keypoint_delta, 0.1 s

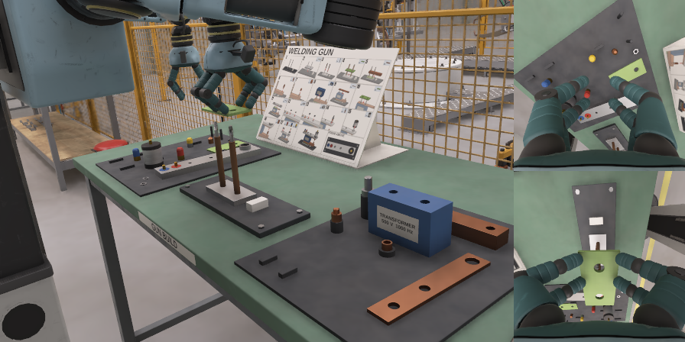R -62 186 874, 0 100 -1, -85 0 -53, 37, tips 19 -27 112, 19 27 112, -19 27 113, -19 -26 112. L -213 217 1328, 0 100 0, 100 0 9, 27, tips 19 22 131, 19 -22 131, -19 -22 131, -19 22 131. Base. Camera 381, -3 33 94, 100 9 0

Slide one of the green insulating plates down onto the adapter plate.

R489516523485500497512500509t500503499i500495498m500495498r500505498 L500500499505499501496499501t500500500i500500500m500500500r500500500 B500500500
